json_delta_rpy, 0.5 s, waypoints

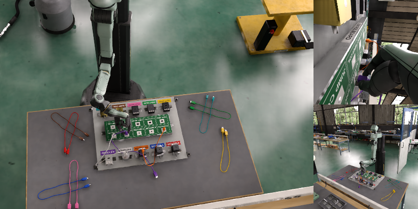R 575 189 868, 78 34 -53, -29 94 17, 3, tips 20 42 148, 21 74 150, 8 54 76, -14 51 67. Base. Camera 1405 310 2754, -49 3 -87, -9 99 8

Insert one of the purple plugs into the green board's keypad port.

{"arm": {"position": {"x": -1.5, "y": 1.6, "z": -2.4}, "rotation": {"roll": -1.8, "pitch": -1.5, "yaw": 0.0}, "grip": 0.00, "thumb": {"thumb_x": 0.6, "thumb_y": 12.5, "thumb_z": -3.9}, "index": {"index_x": 2.6, "index_y": -15.0, "index_z": -4.6}, "middle": {"middle_x": -0.1, "middle_y": -0.4, "middle_z": 0.3}, "ring": {"ring_x": 0.0, "ring_y": 0.0, "ring_z": -0.1}}}
